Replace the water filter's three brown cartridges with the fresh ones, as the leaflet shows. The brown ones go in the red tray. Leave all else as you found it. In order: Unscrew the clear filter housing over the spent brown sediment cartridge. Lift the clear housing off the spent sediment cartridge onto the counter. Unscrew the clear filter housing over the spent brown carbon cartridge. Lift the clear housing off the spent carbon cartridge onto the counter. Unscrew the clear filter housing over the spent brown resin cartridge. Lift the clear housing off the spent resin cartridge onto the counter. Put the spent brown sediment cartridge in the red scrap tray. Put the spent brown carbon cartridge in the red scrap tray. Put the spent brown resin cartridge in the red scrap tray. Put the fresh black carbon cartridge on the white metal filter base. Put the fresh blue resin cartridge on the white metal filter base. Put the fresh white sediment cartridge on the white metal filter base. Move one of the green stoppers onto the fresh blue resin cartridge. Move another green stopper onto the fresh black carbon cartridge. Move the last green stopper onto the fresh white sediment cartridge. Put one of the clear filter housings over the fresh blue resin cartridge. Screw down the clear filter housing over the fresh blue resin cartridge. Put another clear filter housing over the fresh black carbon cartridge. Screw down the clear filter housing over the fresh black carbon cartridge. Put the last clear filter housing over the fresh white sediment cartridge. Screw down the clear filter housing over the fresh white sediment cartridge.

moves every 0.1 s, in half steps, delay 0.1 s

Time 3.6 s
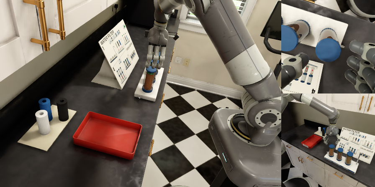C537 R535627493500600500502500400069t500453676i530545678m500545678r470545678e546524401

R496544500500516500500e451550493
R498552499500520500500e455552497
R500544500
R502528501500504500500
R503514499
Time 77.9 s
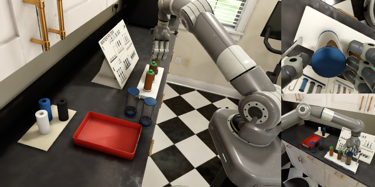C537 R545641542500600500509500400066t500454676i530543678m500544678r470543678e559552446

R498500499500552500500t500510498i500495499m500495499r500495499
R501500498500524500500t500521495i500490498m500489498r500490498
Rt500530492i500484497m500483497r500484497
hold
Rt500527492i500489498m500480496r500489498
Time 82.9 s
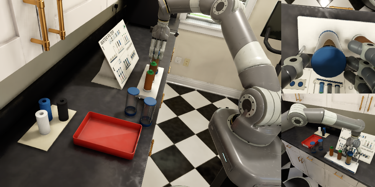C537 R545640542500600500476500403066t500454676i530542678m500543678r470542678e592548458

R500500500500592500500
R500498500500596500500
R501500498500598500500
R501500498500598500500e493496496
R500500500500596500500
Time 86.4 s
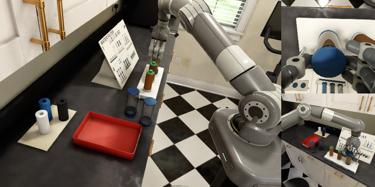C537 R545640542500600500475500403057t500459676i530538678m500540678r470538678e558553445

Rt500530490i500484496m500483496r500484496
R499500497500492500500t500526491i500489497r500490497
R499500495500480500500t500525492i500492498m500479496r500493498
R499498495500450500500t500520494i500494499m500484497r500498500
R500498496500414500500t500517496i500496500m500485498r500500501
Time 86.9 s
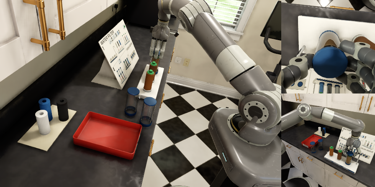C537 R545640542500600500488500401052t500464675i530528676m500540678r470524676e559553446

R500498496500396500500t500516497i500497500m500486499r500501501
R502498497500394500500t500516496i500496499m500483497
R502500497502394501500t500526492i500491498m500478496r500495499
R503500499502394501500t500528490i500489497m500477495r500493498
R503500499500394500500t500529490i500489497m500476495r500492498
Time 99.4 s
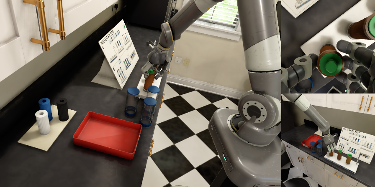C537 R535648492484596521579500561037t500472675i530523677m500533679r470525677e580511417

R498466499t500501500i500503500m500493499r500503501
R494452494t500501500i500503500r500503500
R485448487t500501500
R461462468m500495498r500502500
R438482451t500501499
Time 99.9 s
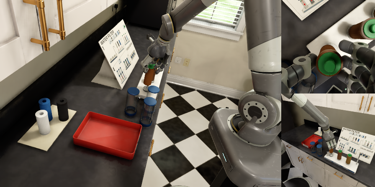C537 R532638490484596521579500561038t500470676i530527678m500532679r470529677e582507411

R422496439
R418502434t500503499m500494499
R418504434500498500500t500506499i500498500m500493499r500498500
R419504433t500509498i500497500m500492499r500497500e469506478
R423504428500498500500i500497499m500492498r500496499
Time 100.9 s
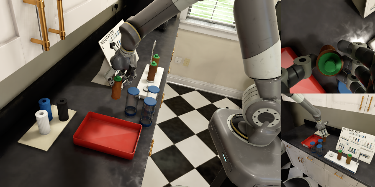C537 R491639450484596521578499562038t500471676i530524677m500532679r470526677e565509394

R450504407i500502501m500494499r500502501
R454506407
R455510405t500502499m500495499r500501500e480508463
R459518407500498500500i500501500e476512465
R464534417r500501500e466518467
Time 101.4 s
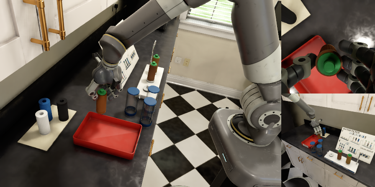C537 R476642422483596521578500563039t500469676i530526678m500531679r470528678e557511380

R468548431e460524473
R480558459
R493560484t500503499m500494499
R501548498t500504499i500499500r500499500
R502530501
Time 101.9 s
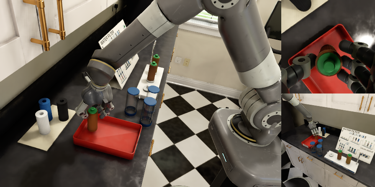C537 R471655411484596521577500563038t500469676i530527678m500531679r470529678e549517376

R502512501
hold
R502502501m500495499
Rt500503500i500501500r500501500
Rt500502500m500496499
Rt500501500i500501500m500499500r500501500
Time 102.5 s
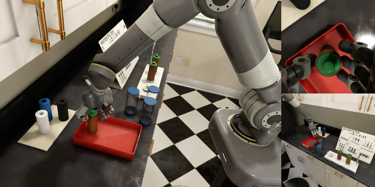C537 R471658412483596520577500564038t500469676i530526678m500530679r470528678e546518376

R502500501t500499500m500501500
Rt500498500i500502500m500502500r500502500
Rt500497500i500503500m500504500r500503500
Rt500496500i500505500m500505500r500505500
Rt500491499i500510500m500507499r500508500
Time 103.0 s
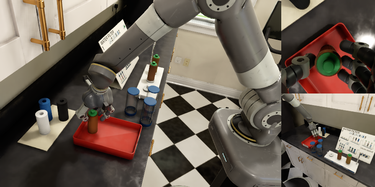C537 R472658412483596520577500563043t500467676i530529678m500533679r470531678e547518376

R500498500t500493499i500509500r500507500
hold
Rt500498500m500501500
R500498500
R500484500
R500466500
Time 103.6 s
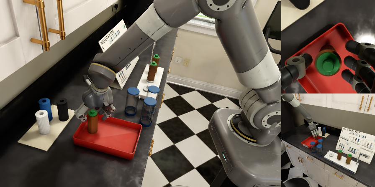C537 R472658412483596520577500563056t500459676i530538678m500539678r470538678e547518376

R500442500
R503428506
R516430525501502498500
R530442547501504498500
R544460569498504499500
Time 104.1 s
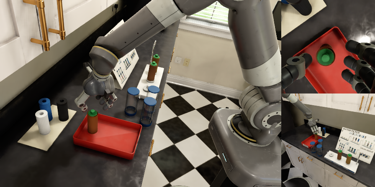C537 R473642414483596521578500563057t500459676i530538678m500539678r470538678e556511376

R553476581498504499500
R555488585500504500500
R553492584500506500500e527490537
R555494585500506500500
R556496587500506500500
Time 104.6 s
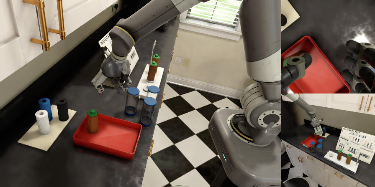C537 R487635435484596521580500560057t500459676i530538678m500539678r470538678e566506385

R557498586501506498500
R556496583501506498500
R555496585500508500500
R556496587500508500500
R557496586500506500500
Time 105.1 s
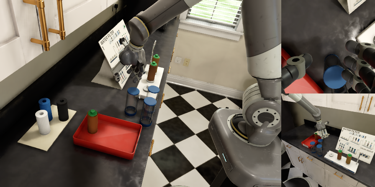C537 R503634460486596522584500555057t500459676i530538678m500539678r470538678e570506394

R555496585500506500500
R555496585500506500500
R555496585501506498500
R555496585502506501500e513510542
R555496585502506501500e516510544
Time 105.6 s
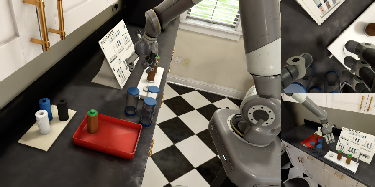C537 R520633486487597522587500549057t500459676i530538678m500539678r470538678e574508406

R557496586500506500500e514514545
R555496585500506500500e512516544
R553496581
R549496575503504499500
R537498556
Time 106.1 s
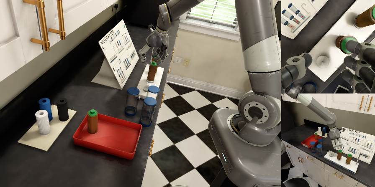C537 R534632507488597523589500545057t500459676i530538678m500539678r470538678e577511416

R521498535
R511498518500500500500
hold
hold
hold
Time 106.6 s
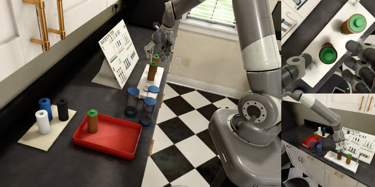C537 R540632517489597523590500544056t500459676i530538678m500539678r470538678e578514422

hold
R501516498
R501536498
R500556500
R500568500
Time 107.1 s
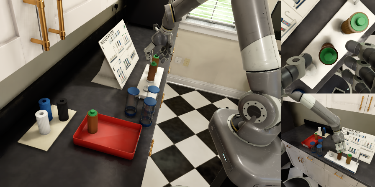C537 R540637516489597523590500544056t500459676i530538678m500539678r470538678e577516424

R500556500
R500534500
R501516498
hold
hold
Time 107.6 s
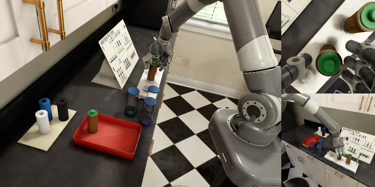C537 R540648516489597523590500544056t500459676i530538678m500539678r470538678e575520428

Rt500504500i500496500m500496500r500496500
Rt500507500i500494500m500493500r500494500
Rt500504500i500498500m500498500r500498500
Rt500503500i500498500m500497500r500497500
Rt500505500i500495500m500495500r500495500
Ri500495500
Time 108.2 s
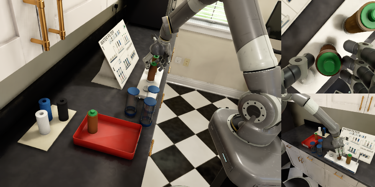C537 R540648516489597523590500544047t500464676i530534678m500534678r470534678e575520428

Rt500505500i500495500m500495500r500495500
Ri500499500m500498500r500498500
Rt500508498i500497499m500495499r500497499
Rt500513496i500495498m500492498r500495498
hold
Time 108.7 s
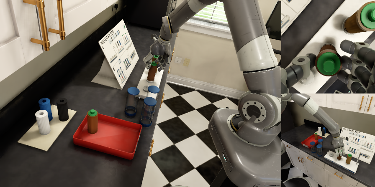C537 R540648516489597523590500544038t500470675i530527677m500531678r470527677e575520428

Ri500495499m500490497r500495499
Rt500507498i500498500
Rt500506499m500490498r500499501
Rt500504499i500501501m500491498
R500496500t500503500i500502501m500492499r500502501
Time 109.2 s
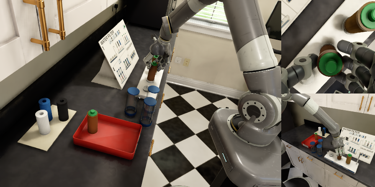C537 R540648516489597523590500544037t500472675i530524676m500532679r470523677e575520428

R500484500t500502500m500493499
R500466500t500501500i500502501r500503501
R496446495t500501500i500502501m500494499
R487436483t500501500m500495499
R465444464500502500500t500501500i500502500r500502500e502472460
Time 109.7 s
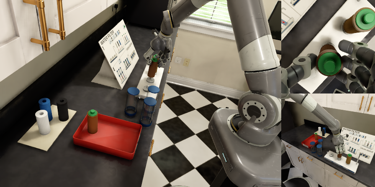C537 R539639516488596524590500544038t500470676i530526678m500531679r470526678e576517424

R445462443t500500499m500496499
R432482429
R426496423
R428502424t500503500m500495499
R428506424t500506499i500498500m500494499r500498500
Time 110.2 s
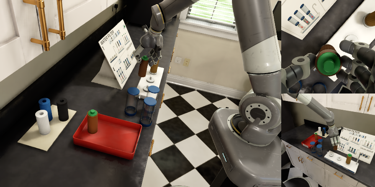C537 R522632498489596524590500543039t500468676i530528678m500531679r470527678e573511412

R431508423t500510498i500496499m500492498r500496499
R432506422
R436506415t500508498
R442508412t500504499i500500501m500493498r500499500
R448508410t500502500i500501501m500494499r500501501e488496461
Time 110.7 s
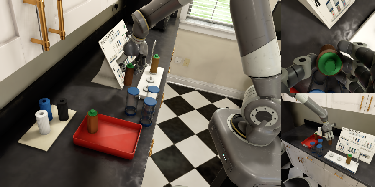C537 R504635475489596524590500543037t500471676i530524677m500531679r470524677e565510401

R454508407i500502501r500502501e491496460
R462506405500502500500t500501500e493494457
R467506400i500502500m500495499r500502500
R473506399t500501499
R480508399
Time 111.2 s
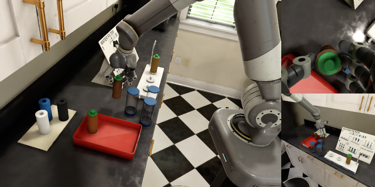C537 R492637449489596524591500542038t500469676i530526678m500531679r470526678e563508388

R485508397m500496499
R491508396498500499500
R495506396t500503500m500495499
R495508396t500504499i500499500r500499500
R497514397t500505499m500494499
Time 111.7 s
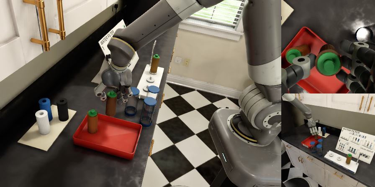C537 R489639420489596524591500542039t500469676i530527678m500530679r470526678e564506375

R497522401t500504499m500495499
R495536412t500503499e487510467
R496550426i500501500r500501500e475516472
R498558455t500502500m500496499e465522477
R501560482e461526487
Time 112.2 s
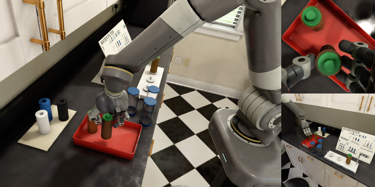C537 R488649396489597524591499542038t500469676i530527678m500531679r470526678e561508364

R501548498e468522495
R501530503499502502500e479514500
R500512500t500502499
hold
hold
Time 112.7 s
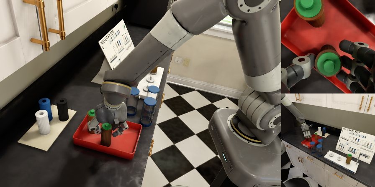C537 R488658395489597524591500541039t500468676i530527678m500530679r470527678e554513362

hold
Rm500497499
R500498500t500501500m500499500
Rt500499500i500501500m500501500r500501500
Rt500498500i500503500m500502500r500503500
Rt500496500i500504500m500504500r500504500
Rt500495500i500505500m500505500r500505500
Rt500492500i500509500m500507500r500510500
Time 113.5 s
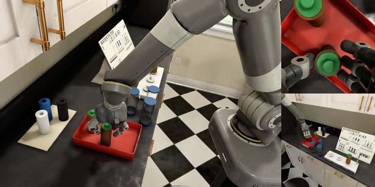C537 R488658395489597524591500541046t500465676i530531678m500534679r470530678e554513362

Rt500494500
Rm500503499
hold
R500496500
R500482500
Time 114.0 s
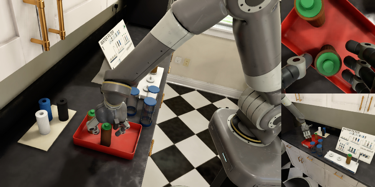C537 R488658395489597524591500541056t500460676i530538678m500539678r470538678e554513362

R500464500
R502442501
R504428509
R511432529
R520446553
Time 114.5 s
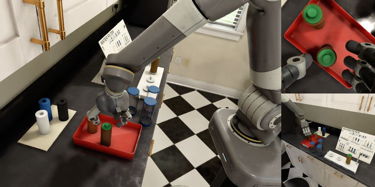C537 R489644396489597524591501542056t500459676i530538678m500539678r470539678e563507363

R528462576
R533476588
R537488593
R539494594
R537496593
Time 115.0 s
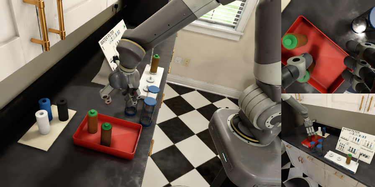C537 R499636421489597523591500542056t500459676i530538678m500539678r470539678e572502374

R536496594501498498500
R536498594
R537498593
R537496593
R536496594e506504542
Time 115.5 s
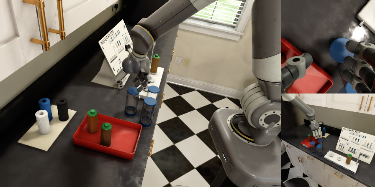C537 R508635445490597523591500542056t500459676i530538678m500539678r470539678e573502382

R536496594
R538496595
R537496593
R537498593502498501500
R537498593
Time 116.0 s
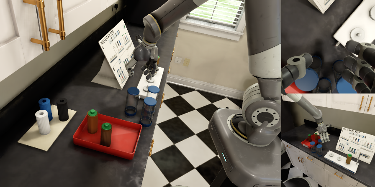C537 R518634471489597523590500543056t500459676i530538678m500539678r470539678e573505394

R539498594
R536496594
R537496593
R537496593
R539496594
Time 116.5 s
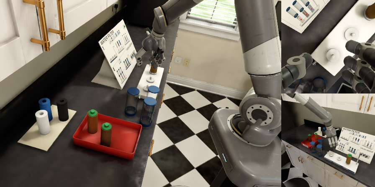C537 R528633498489597523590500543056t500459676i530538678m500539678r470539678e573509408

R538496595e510526559
R536496594
R537498593
R536498590
R535496587
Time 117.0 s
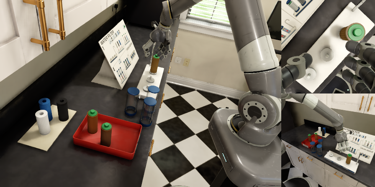C537 R540632527489597523590500543056t500459676i530538678m500539678r470539678e575520427

R530496580
R523498560502498501500
R514498536
R507498516
hold
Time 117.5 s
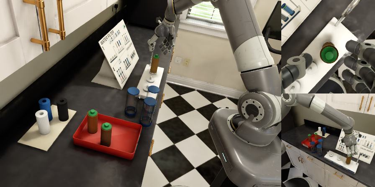C537 R545632541489597523590500544056t500459676i530538678m500539678r470539678e576526436

hold
hold
R500516500
R500536500500502500500
R500558500
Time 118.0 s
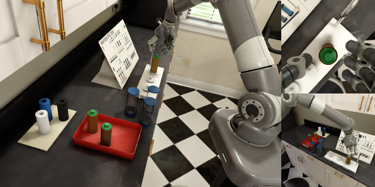C537 R545634541489596524590500544056t500459676i530538678m500539678r470539678e576527437

R500566500500500500500
R501556498
R499536497
R499516497
R500504500
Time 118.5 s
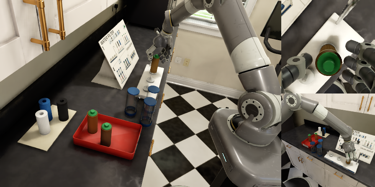C537 R545648541489597523590500544056t500459676i530538678m500539678r470539678e574532441

hold
Rt500505500i500496500m500496500r500496500
Rt500506500i500489500m500489500r500489500
Ri500490500
Rt500506500i500495500m500495500r500495500
Rt500506500i500497500m500497500r500497500
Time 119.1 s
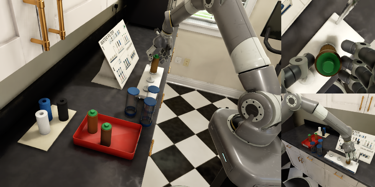C537 R545648541489597524590500544042t500464676i530529678m500530678r470530678e574533441

Rt500503499i500499500m500499500
Rt500507498i500496499m500496499r500496499
Rt500511496i500494498m500492498r500494498
Rt500511497
Rt500510497i500495499m500490498r500495499
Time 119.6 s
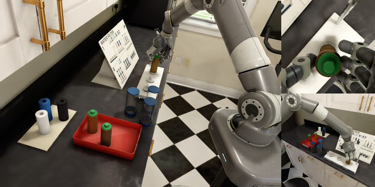C537 R545648541489597524590500544037t500470675i530525677m500530678r470525677e574533441

Rt500508498
Rt500506498m500491498r500499500
Rt500505499i500500501r500501501
R500496500t500502500i500502501m500493499r500502501
R500484500t500501500i500503501r500503501
R499468497t500501500i500503501m500494499
R497452494t500501500r500502501
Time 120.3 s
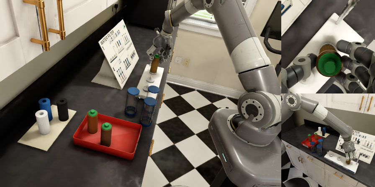C537 R545647541489597524590500544038t500470676i530523677m500531679r470523677e574532441

R489448487t500501500i500502501m500495499r500502501e506474481
R469458466t500501500
R449476445t500501500m500496499
R434490430498498499500t500501500i500501500r500501500
R430496425
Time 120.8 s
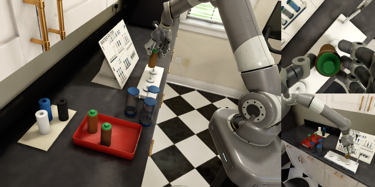C537 R539636534488596524590500544039t500468676i530525678m500530679r470525678e573525433

R432498426
R433500424500498500500t500501499
R431500423
R432498422
R436498422498498499500t500502499m500496499
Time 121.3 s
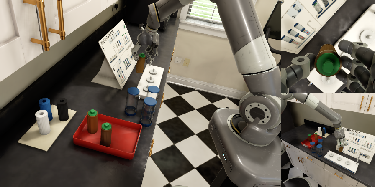C537 R519636512488597523589500545039t500467676i530526678m500530678r470526678e566519420

R441500418t500505499i500499500m500495499r500499500
R447500412500498500500t500506498i500498499m500494498r500498499
R451498409t500507498e495482453
R457498406500498500500t500505499
R461498406
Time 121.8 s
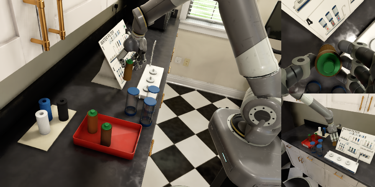C537 R503636489488597523589500546038t500469675i530525677m500530678r470525677e561515406

R468500403498498499500t500505499i500499500m500493498r500499500
R474500400498496499500
R482500399
R488498401m500493499
R490500397t500504499m500494499
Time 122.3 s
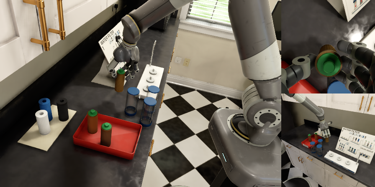C537 R495636461488597523587500548038t500469676i530524677m500530678r470524677e562510392

R494502398500498500500i500501500r500501500
R496506399t500503500m500494499
R496510399498498499500t500502500m500495499
R494520402m500494499
R494532406e496502467
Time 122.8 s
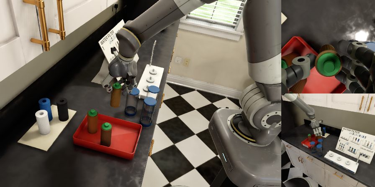C537 R493637433487597523587500550038t500468676i530524677m500530679r470524677e566506378

R495546424500498500500i500501500e482510476
R499558446m500496499r500501501e468516479
R498564471e460524489
R499562490t500502500e459526499
R501546498e467520504
